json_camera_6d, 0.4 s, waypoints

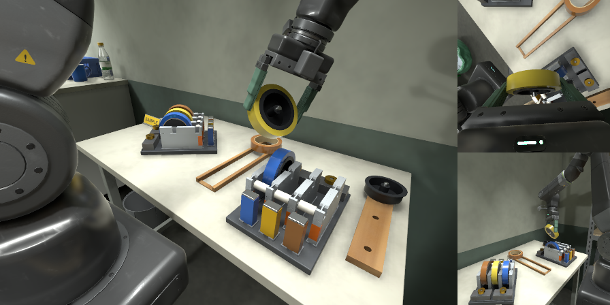R 89 -83 418, -35 82 45, 90 16 40, 102. Base. Camera 331, 1 -89 -46
{"arm": {"position": [0.089, -0.083, 0.418], "rotation": [-0.259, -0.542, 0.799, 0.901, 0.161, 0.402], "gripper": 0.102}, "base": [0.000, 0.000, 0.000]}

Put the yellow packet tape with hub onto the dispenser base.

{"arm": {"position": [0.139, -0.094, 0.372], "rotation": [-0.388, -0.818, 0.425, 0.670, 0.066, 0.739], "gripper": 0.092}, "base": [0.000, 0.000, 0.000]}
